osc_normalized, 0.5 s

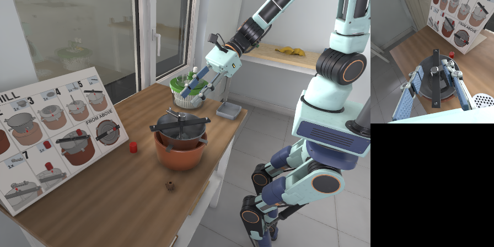R 431 315 245, 36 65 -66, 88 -48 1, 50. Base. Camera 176 896 547, 35 -76 -55, -88 -46 8

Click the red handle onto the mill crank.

[0.213, 0.079, -0.023, 0.001, -0.001, 0.068, 0.33, 0.000, 0.000, 0.000]
